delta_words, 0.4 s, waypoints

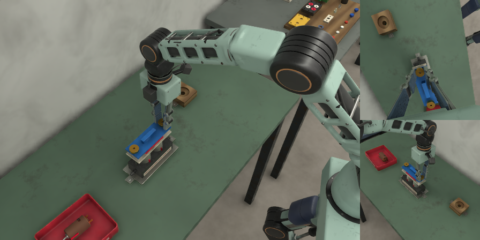R -48 838 657, 0 100 0, 75 0 -66, 25. Base. Camera 1841, 0 79 62, 100 -1 0

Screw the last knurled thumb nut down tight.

R up 1 away 1 cw 53 close 10 B500500500
